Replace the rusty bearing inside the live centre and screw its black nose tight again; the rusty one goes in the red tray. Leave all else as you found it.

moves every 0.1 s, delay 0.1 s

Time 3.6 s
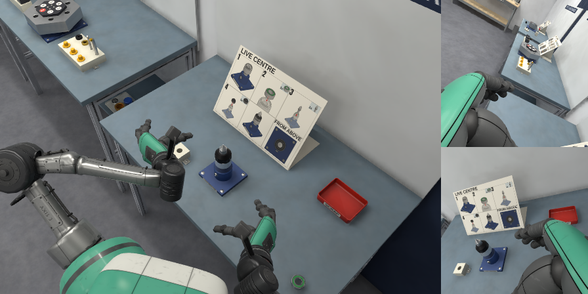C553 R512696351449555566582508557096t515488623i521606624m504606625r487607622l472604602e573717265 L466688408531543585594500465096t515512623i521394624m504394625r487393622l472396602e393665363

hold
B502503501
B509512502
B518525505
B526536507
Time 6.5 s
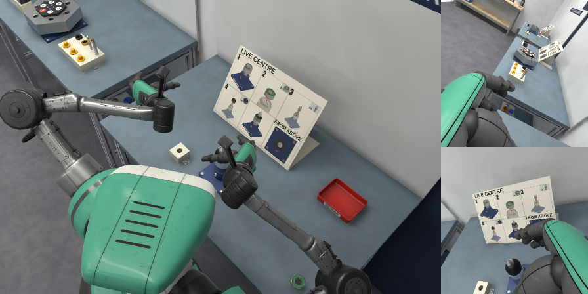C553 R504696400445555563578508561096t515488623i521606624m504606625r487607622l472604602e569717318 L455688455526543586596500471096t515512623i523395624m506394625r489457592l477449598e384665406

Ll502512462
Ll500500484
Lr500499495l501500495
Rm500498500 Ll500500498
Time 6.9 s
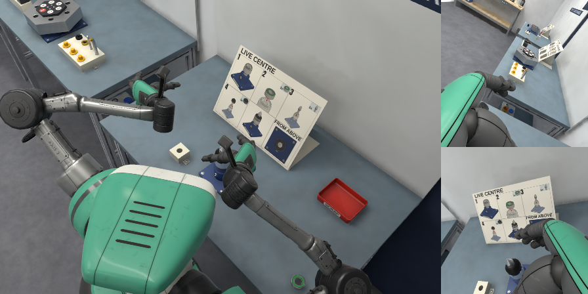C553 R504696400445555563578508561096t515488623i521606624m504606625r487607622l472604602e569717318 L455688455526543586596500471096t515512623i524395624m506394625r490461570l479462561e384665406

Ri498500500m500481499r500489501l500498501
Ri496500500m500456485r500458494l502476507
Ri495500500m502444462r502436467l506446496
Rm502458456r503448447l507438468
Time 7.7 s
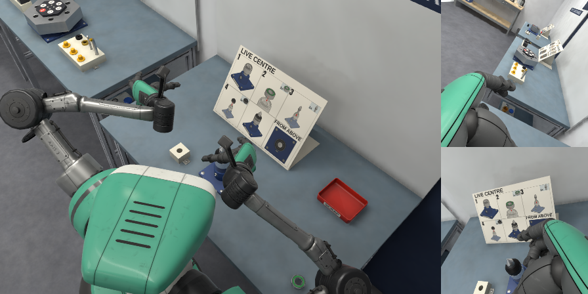C553 R504696400445555563578508561072t515488623i516605624m506544578r490540570l479539562e569717318 L455688455526543586596500471096t515512623i524395624m506394625r490460566l479461560e384665406

R504504499500499500500t500505501i500496501m500500497
R510511497500498499500i500496501
R521523495500495499500t500505501i499496501r500500499
R532535492501493498500
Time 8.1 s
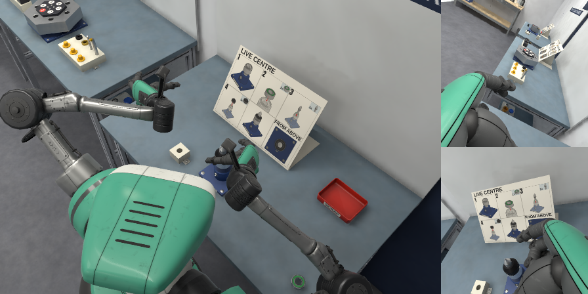C553 R507700400444556561576507564064t515493624i515601625m506544575r490540566l479539559e571721312 L454688455526543586596500471096t515512623i524395624m506394625r490460566l479461560e384665406

R541544490501491498500
R544548489501490498500t500501500
R545550489501489498500
R545550489501489498500
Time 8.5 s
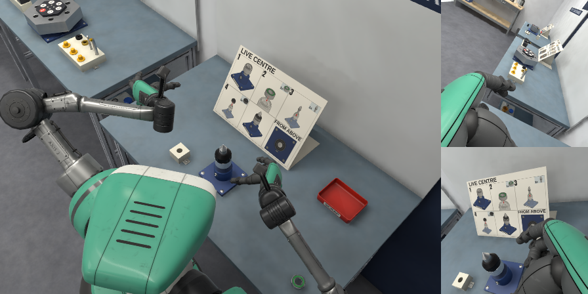C553 R525719395438557553567504574062t515494624i515599625m506544575r490540566l479539559e572734285 L455688455527543586596500470096t515512623i524395624m506394625r490460566l479461560e384665406

R544549489502490498500
R543547490502491498500
R536539492502492499500
R526527494501494499500
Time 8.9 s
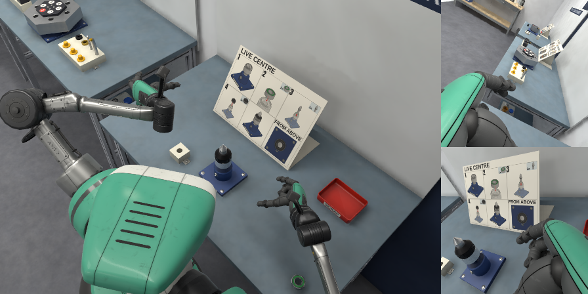C553 R542738391432557546557501582062t515494624i515599625m506544575r490540566l479539559e568736267 L455688455527543586596500471096t515512623i524395624m506394625r490460566l479461560e384665406

R514515497
R505506499
R500501500500500500500
hold
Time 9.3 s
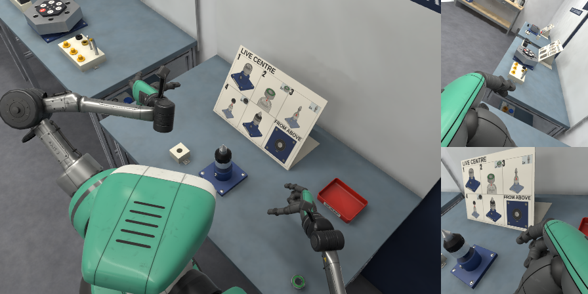C553 R546742390431557545555500584062t515494624i515599625m506544575r490540566l479539559e568737266 L455688455526543586596500471096t515512623i524395624m506394625r490460566l479461560e384665406

hold
L500500500
L501503500498501500500
L503509500495502499500e499502501
L505515501491503498500e498503501
L507520500488505497500e497505502
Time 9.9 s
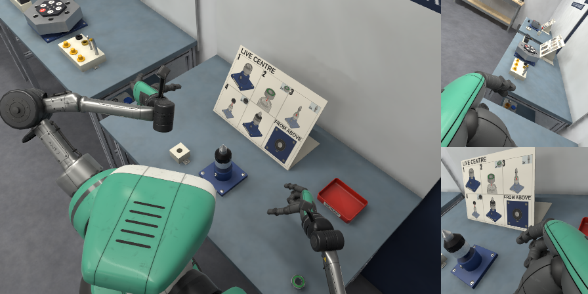C553 R545742390431557545555500584062t515494624i515599625m506544575r490540566l479539559e568737266 L456692455529548583595497468096t515512623i524395624m506394625r490460566l479461560e384665407

L510525498484507496500e496507503
L513531495480508495500e495508504
L516535491477510493500e495510504
L521537486475511490500e494511505
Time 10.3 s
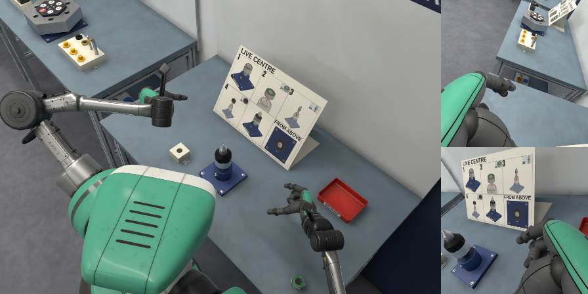C553 R545742390431557545555500584062t515494624i515599625m506544575r490540566l479539559e568737266 L461705452541565564590481461096t515512623i524395624m506394625r490460566l479461560e382669408

L525536481472512487500e494512505
L529535474469513484500e494515507
L534530467468513481500e494517507
L539522462467513477500e494518508
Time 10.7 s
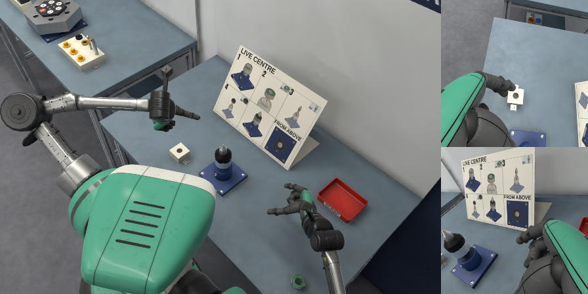C553 R545742390431557545555500584062t515494624i515599625m506544575r490540566l479539559e568737266 L474719440564572526575446463096t515512623i524395624m506394625r490460566l479461560e380674411

L543511459465512473500e495520509
L545496458464510469500e495520509
L545483460463508467500e496522510
L545468467463504464500e497523510
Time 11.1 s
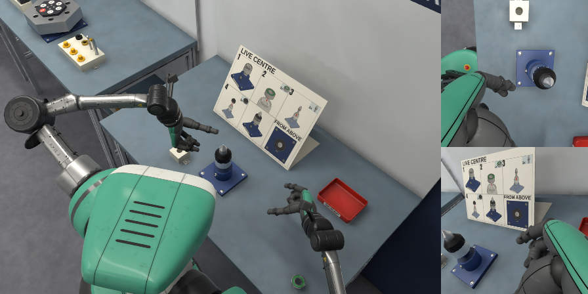C553 R545742390431557545555500584062t515494624i515599625m506544575r490540566l479539559e568737266 L493718422590542486541409492096t515512623i524395624m506394625r490460566l479461560e378681414

L542457478463499462500e498525511
L538447493463494461500e498526511
L532442510462489462500e500525511
L525445529461483465500e502525511
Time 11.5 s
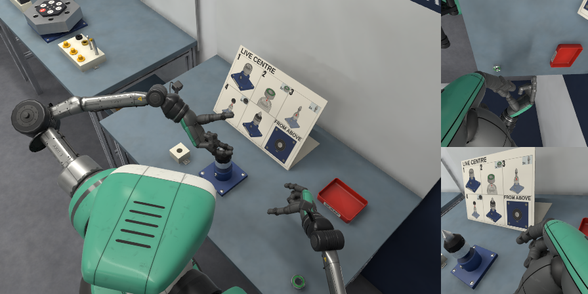C553 R545742390431557545555500584062t515494624i515599625m506544575r490540566l479539559e568737266 L510696417598483487490410542096t515512623i524395624m506394625r490460566l479461560e378690418

L518453547461478468500e503525511
L512467561460474474500e505526512
L506486571459472480500e507525512
L502509575459470488500
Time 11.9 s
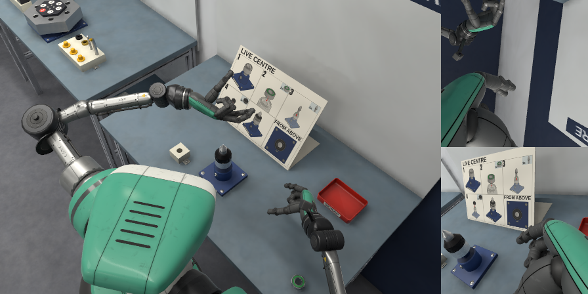C553 R545742390431557545555500584062t515494624i515599625m506544575r490540566l479539559e568737266 L515681442581455538443456569096t515512623i524395624m506394625r490460566l479461560e380700423

L499531573459470496500
L498550564458471502500
L498561551459475508500e516527514
L502564534461480512500e521528515
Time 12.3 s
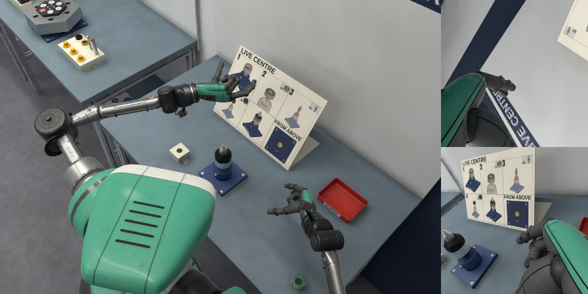C553 R546742390431557545555500584062t515494624i515599625m506544575r490540566l479539559e568737266 L513700470555492583417492555096t515512623i524395624m506394625r490460566l479461560e384709428

L511553515464487514500e530529518
L521539496468495514500
L529527479471504514500
L529519469473509515500
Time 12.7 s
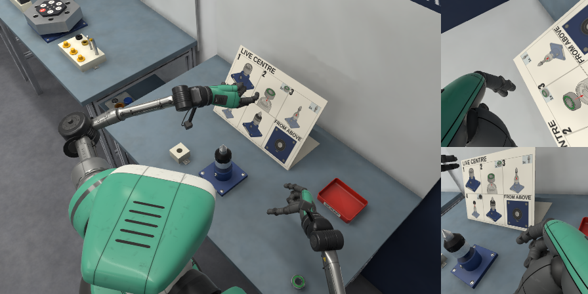C553 R545742391431557545555500584062t515494624i515599625m506544575r490540566l479539559e568737266 L520719471545540580413498550096t515512623i524395624m506394625r490460566l479461560e399720435

L520517466473511517500
L506515470473509519500
L494513476473507520500
L485510480474505520500e519493505
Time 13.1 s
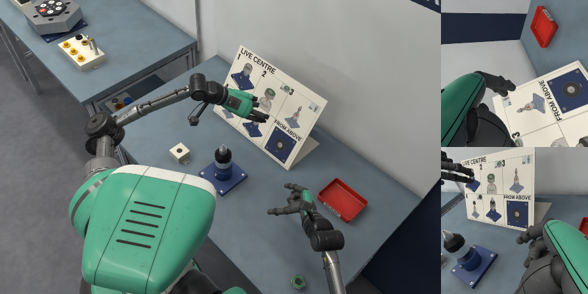C553 R546742390431557545555500584062t515494624i515599625m506544575r490540566l479539559e568737266 L524726458538576552421497561096t515512623i524395624m506394625r490460566l479461560e413723439

L480505483475504520500e513488504
L477500486477503518500e511486504
L477496487480503516500e509489503
L478493488483503514500e508491502
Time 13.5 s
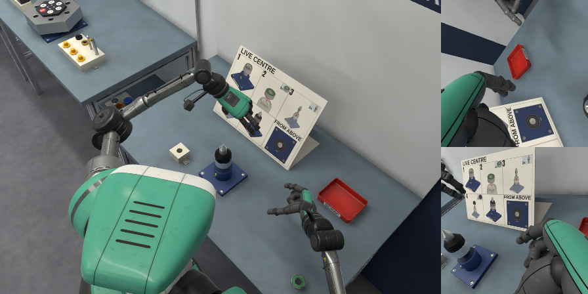C553 R545742390431557545555500584062t515494624i515599625m506544575r490540566l479539559e568737266 L514728450518596523426498567096t515512623i524395624m506394625r490460566l479461560e418718441

L480491490486504512500e508491502
L482491492488504511500e505492501
L485492493490503509500
L489491495493502506500
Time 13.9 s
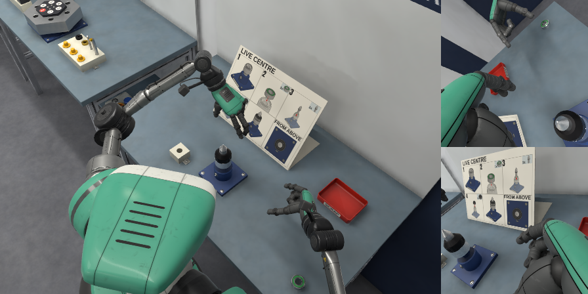C553 R546742390431557545555500584062t515494624i515599625m506544575r490540566l479539559e568737266 L507725446504600505430499571096t515512623i524395624m506394625r490460566l479461560e420715441

L492495497495502504500
L496496498
L498498499499501501500
hold
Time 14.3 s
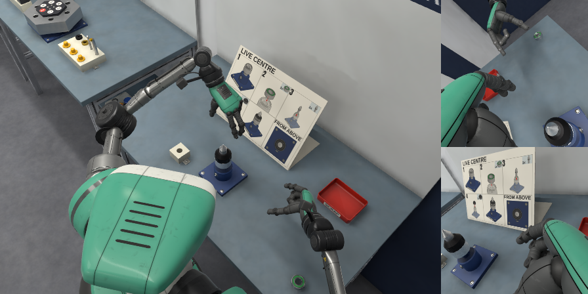C553 R546742390431557545555500584062t515494624i515599625m506544575r490540566l479539559e568737266 L504723445501600500431500573096t515512623i524395624m506394625r490460566l479461560e421715442

L500500500
hold
L500501500t500498501i500506501m500503500
L500507499500505500500t500492501i500511501m500508500
L499515499500512500500t500489501i500514501m500512500
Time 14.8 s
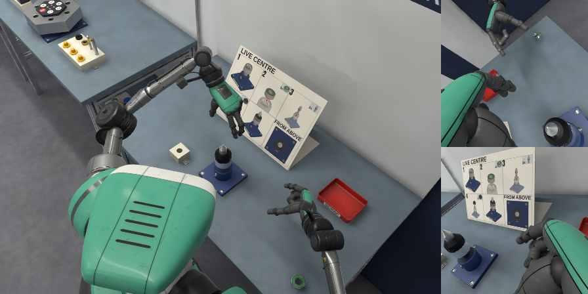C553 R545742390431557545555500584062t515494624i515599625m506544575r490540566l479539559e568737266 L504724445500600500433500574095t515509624i524401625m506397625r490460566l479461560e421715442

L499528498500522500500t500488501i500512500m500512500
L498539497500530501500t500488500i500504500m500512500
L499545497500535501500t500495500i500504500m500505500e518513499
L499546497500537500500t500495500m500504500e518508499
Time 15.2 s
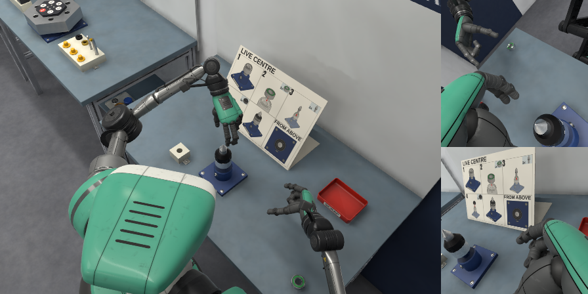C553 R545742390431557545555500584062t515494624i515599625m506544575r490540566l479539559e568737266 L504738444500600500466500594069t515495624i524411626m506411625r490460566l479461560e427720441

L499543498500536500500t500492500i500506500m500504500r500500499l500500499e517500500
L499539499500532500500t500498500i500501500m500502500l501500500e515494500
L500533499500523500500t500492500i500504500m500504500r500500499l500500499e511494500
L500527500500514500500t500503500i500498500m500499500r500500501l500500501e508498500
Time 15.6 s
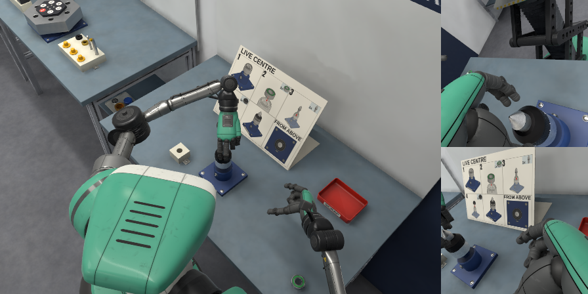C553 R546742390431557545555500584062t515494624i515599625m506544575r490540566l479539559e568737266 L504755443500600500509500600061t515491625i524415626m506414625r490460566l479461559e433719441

L499519500
L500512500500502500500
L500505500
Lr500500499
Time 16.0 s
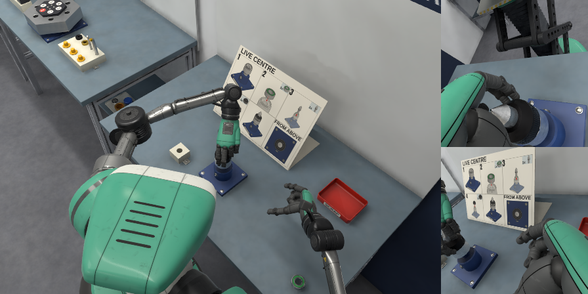C553 R545742391431557545555500584062t515494624i515599625m506544575r490540566l479539559e568737266 L503761443500600499515501599065t515493625i524413626m506413625r490460567l478461560e434720441

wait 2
Lt500495500i500505500m500506500
L499500500500499500500t500489500i500510500m500511500
L499500500500497500500t500489500i500511500m500512500
L500500500501495500500t500501500i500500499m501500500l500500499
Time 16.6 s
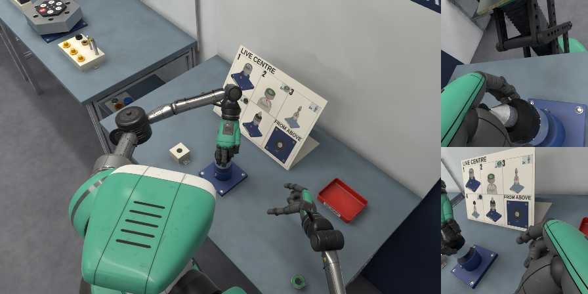C553 R546742390431557545555500584062t515494624i515599625m506544575r490540566l479539559e568737266 L503761443500600499514501599053t515487625i524419626m506419626r490460566l478461560e433720441

L500500500501491500500t501487498i499506499m500506498r500500499l501499498
R500500500 L500500501500484500500t503470494i498514498m500514496r500500497l501500497
L499500501500468500500t504459488i498520497m499520494l501500497
L500499501500453499500t507461489r500500497l501500497
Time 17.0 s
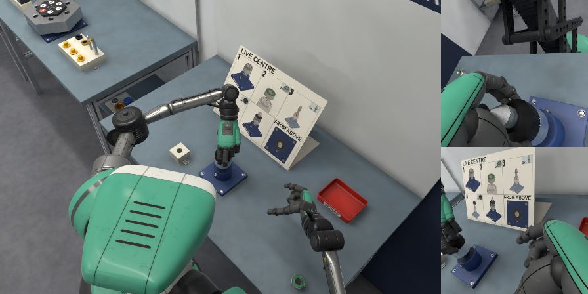C553 R546742390431557545555500584062t515494624i515599625m506544575r490540566l479539559e568737266 L503761443499600500497500600051t511485624i524420625m507419625r490460564l479461558e427721441

L500499501501445499500t510458486i497523495m498525492r500500497
L500500501501443499500r500500497l500500498e448490493
L500500501501443500500m499524493r500500497l500500498
L499500501500444499500r500500497l500500498
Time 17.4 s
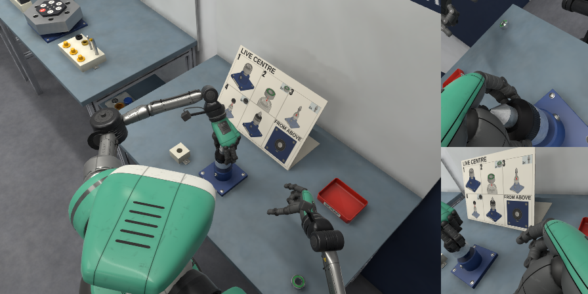C553 R546742390431557545555500584062t515494624i515599625m506544575r490540566l479539559e568737266 L503761443499600500429499571049t516485624i524420625m505421625r490460561l479461555e407718439

L499500501500446499500
L499500501501448499500t502460487i498523496m500520494r500499498l500499498
L500500501501449499500t502461488i498522496
L500500501501449499500t501462488i498521496m500519494
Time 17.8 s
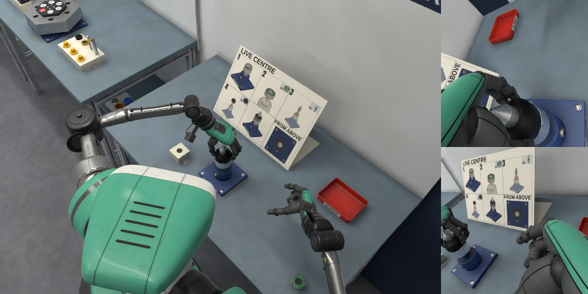C553 R546742390431557545555500584062t515494624i515599625m506544575r490540566l479539559e568737266 L503761443499600500400499504049t518485625i524420625m505421625r491460558l479460552e396715434

L500500501501448499500t501463489m500519495r499499499l500499499
L500500501501446500500t500464489m500518495
L501500501500444499500i498520497r499499499l500499499e529508511
L501500501501443499500
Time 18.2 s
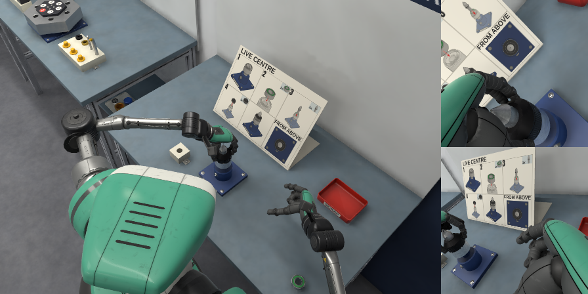C553 R545742390431557545555500584062t515494624i515599625m506544575r490540566l479539559e568737266 L503761443499600500423499436050t517486624i524421625m505422625r490459557l478459551e400716436

L501500501501444500500e550510514
L501500501501444501500t502463490i498518497m500516495r500498499
L501500501500447501500e555508508
L501500500500452501500t503463491i498516497e549493505
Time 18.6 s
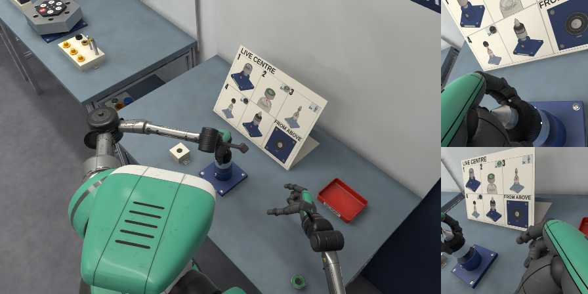C553 R545742390431557545555500584062t515494624i515599625m506544575r490540566l479539559e568737266 L503761443501600500491500400050t514487624i524422625m505422625r490457556l478458551e420720441

L501500500500455501500t504464491e543466504
L501499500500452501500e541448501
L500499500500451501500t506464491e540450496
L501498501500466501500t506462490i499517497m500517495e527469495
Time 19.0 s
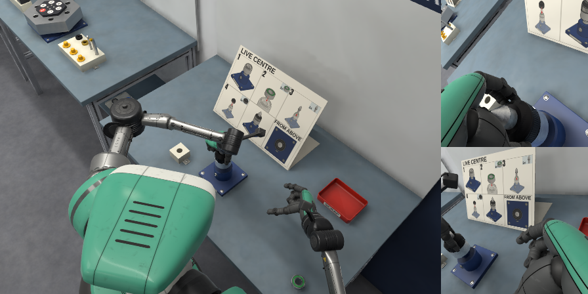C553 R545742390431557545555500584062t515494624i515599625m506544575r490540566l479539559e568737266 L503761443501600500554499416050t513487624i523422625m505422625r490457556l478458551e436705441

L501498501500485501500t506461489i499518497m500518495
Lt507460488i499519496
Lt507460489m501519494
L500500500500500500500t507461489i498518496
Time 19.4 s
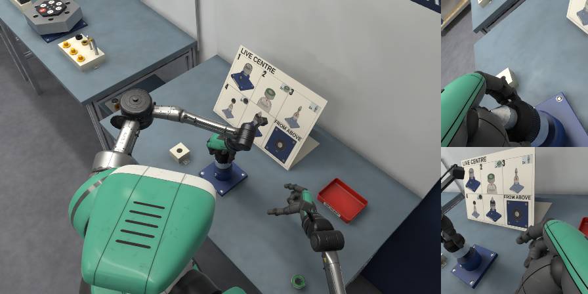C553 R545742390431557545555500584062t515494624i515599625m506544575r490540566l479539559e568737266 L503761443500600500571500429050t513486624i524422625m505422625r490457556l478458551e439702441

Lt507461489
hold
hold
L500500500500500500500
hold
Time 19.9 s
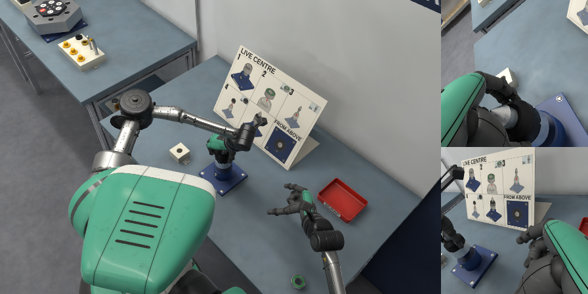C553 R545742390431557545555500584062t515494624i515599625m506544575r490540566l479539559e568737266 L503761443500600501571500429050t513486624i524422625m507422625r490457556l478458551e439702441

Lt508461489m499519494
hold
Lt507463491m499518495
L501499501499501501500t502481497i499509499m500508498
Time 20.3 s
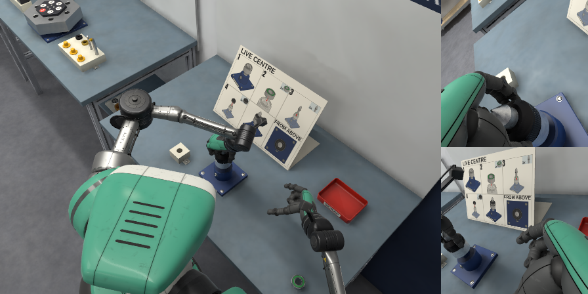C553 R545742390431557545555500584062t515494624i515599625m506544575r490540566l479539559e568737266 L503761443501600501571500429050t515487624i524422625m506422625r490457556l478458551e439702441

L502499501499503501500t498500500i501500500m501500500e502495499
L502499501499505501500t498501500i500499500m501499500e500492499
L501499501499506500500t499501500i500498500m501498500
L501499500499520500500t501501500i500498500m500498500e490485499
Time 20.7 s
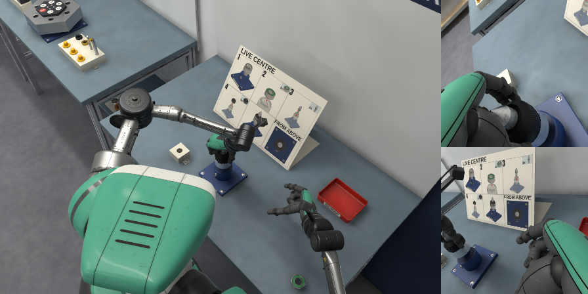C553 R545742390431557545555500584062t515494624i515599625m506544575r490540566l479539559e568737266 L503761443500600500567500426054t513489624i524420625m506420626r490457556l478458551e438700441

L500499500500540500500t501502500i500497500m500497500e473482500
L499499500500554500500t501506500i500494500m500493500r500501502l500501501
L498500500500558501500t501504500i500496500m500495500r500502506l501502505
L499500500500559501500t501501500i500498500m500498500r500502504l500501504
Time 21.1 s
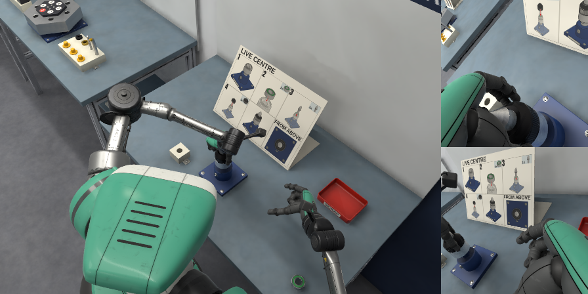C553 R546742390431557545555500584062t515494624i515599625m506544575r490540566l479539559e568737266 L503761443500600500517500401063t514493624i524415625m506415626r490457557l478459551e424696441

L499500500500560500500r500502507l500501503
L499500500500559500500t500498500l500500502
L499500501500558500500m500501500r500501505e449513487
L499501501499555500500r500500502l501500502
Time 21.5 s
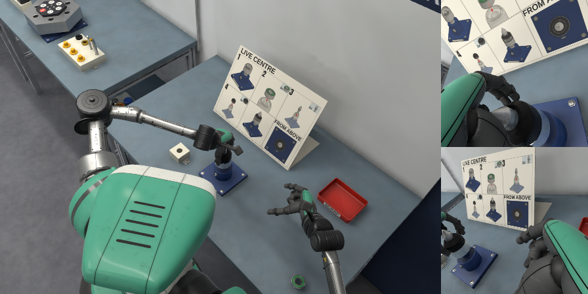C553 R546742390431557545555500584062t515494624i515599625m506544575r490540566l479539559e568737266 L503761443499600500439500421063t515492624i524414625m506414626r490460564l478460556e402702437

L499500501499551499500
L499500501499548499500l500500502
L500499501499547499500l500500502
L501499501499546499500
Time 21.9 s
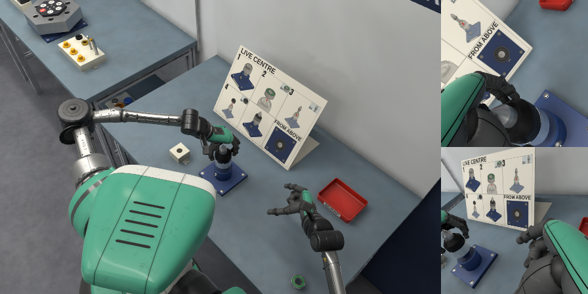C553 R546742390431557545555500584062t515494624i515599625m506544575r490540566l479539559e568737266 L503761443499600501402499480062t515492624i524414625m506415626r490460566l478460558e395705434

L501500500499547500500
L501499500499549500500
L501499500498552500500e533494512
L501499500498555500500
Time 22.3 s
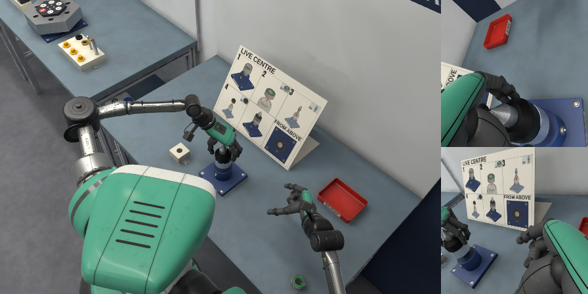C553 R545742390431557545555500584062t515494624i515599625m506544575r490540566l479539559e568737266 L503761443499600501411499546062t515492624i524414625m506415626r490460566l478460559e404704438

L501498500499558500500e549492511
L501499499499559500500
L501498499499560501500e558496505
L500500498499560501500
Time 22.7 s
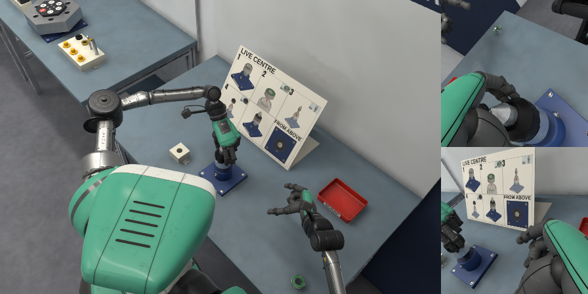C553 R546742390431557545555500584062t515494624i515599625m506544575r490540566l479539559e568737266 L503761443501600501472500596062t515492624i524414625m506415626r490460566l478460559e424702442

L501499499500559501500e551496497
L500499499500559501500
L500498499500554502500
L500499499500534502500
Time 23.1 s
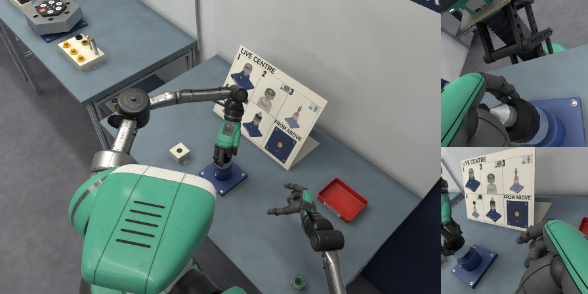C553 R546742390431557545555500584062t515494624i515599625m506544575r490540566l479539559e568737266 L503761443501600500552499585062t515492624i524414625m506415626r490460566l478460559e442701440

hold
hold
hold
hold
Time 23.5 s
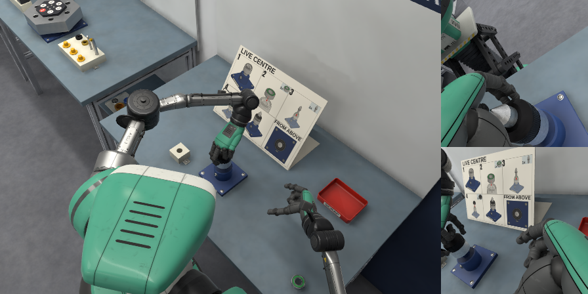C553 R546742390431557545555500584062t515494624i515599625m506544575r490540566l479539559e568737265 L503761443500600500568500574062t515492624i524414625m506415626r490460566l478460559e444701440

L500500499500499500500t500496500i500503500m500504500
L500500499500497500500t500491500i500509500m500509500
L499500500500495500500t500493500i500508500e497496500
L499500500500490500500t501491500i499504500m500504499r500500499
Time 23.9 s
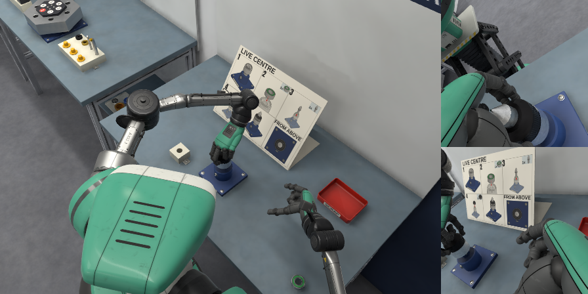C553 R546742390431557545555500584062t515494624i515599625m506544575r490540566l479539559e568737265 L503761443500600500565500576053t514487624i524419626m506419626r490460566l478460559e444701440

L500499501500473500500t502475496i499510499m500511497r500500497l501500498
L500499501500454500500t504460489i498517497m499518494
L500499501500443500500t504459487i498519496m499519494r500500497l501500497e459502505
L499499500500440499500t504458486i498523495m499524493r500500497
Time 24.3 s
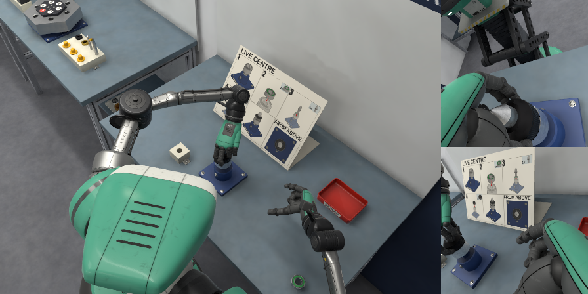C553 R546742390431557545555500584062t515494624i515599625m506544575r490540566l479539559e568737266 L503761443499600500516500599050t515484624i524420625m506419625r490460563l479460557e434702441

L500499500500440499500l500500498e447500500
L500499500500440499500r500500497l500500498
L500499501500440499500l500500498
L500500501500441499500e447502488
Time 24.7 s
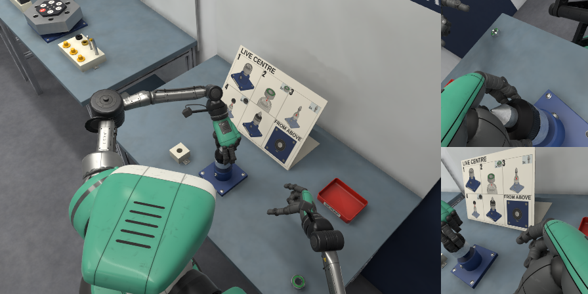C553 R546742390431557545555500584062t515494624i515599625m506544575r490540566l479539559e568737266 L503761443499600500437499578049t515484625i525420625m505420625r490460560l479460554e412703440

L500500501500445499500t504460487i497522496m500522494r500499498l500499498
L500500501501448499500t503462488i497521496m500521494r500499498l500499498
L500500501501451499500t503463488
L500500501500453499500t503463489i497520497m500520495r500499498l500499498
